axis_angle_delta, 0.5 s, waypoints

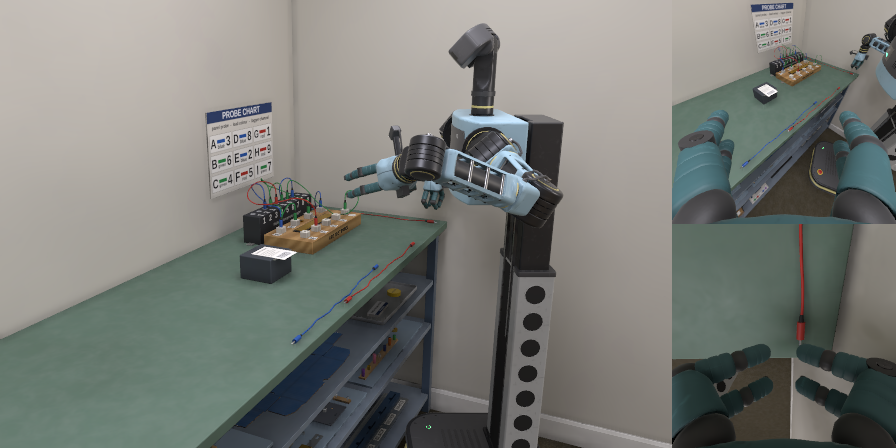R 92 -550 60, 0 0 -100, -43 -90 0, 21, tips 19 -19 109, 19 19 109, -19 19 109, -19 -19 109. L 360 461 392, 31 -86 -40, -94 -34 0, 112, tips 19 66 131, 19 -66 131, -19 -66 131, -19 66 131. Base. Camera 442 1759 685, 1 -96 -28, -100 -1 0

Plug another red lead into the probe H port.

right position: 1.8 -2.6 -1.7; rotation: 1.00 -0.01 -0.02 0.5; gripper: 1.1; thumb: 0.0 0.5 0.0; index: 0.0 -0.5 0.0; middle: 0.0 -0.5 0.0; ring: 0.0 0.5 0.0
left position: 0.0 0.0 0.0; rotation: -0.53 0.85 0.03 0.1; thumb: 0.0 0.0 0.0
base: 0.0 0.0 0.0
